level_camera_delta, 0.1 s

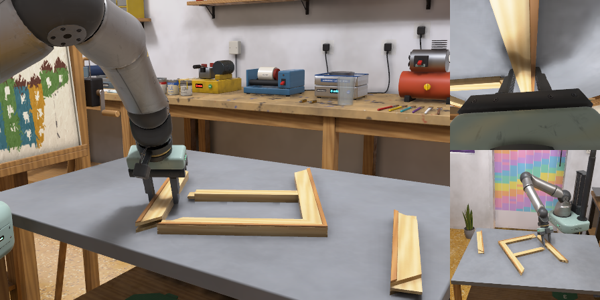R -133 322 1005, 4 90 43, -100 0 8, 40. Camera 340, 0 22 98, 100 2 0

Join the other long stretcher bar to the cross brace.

R510500498500500500461
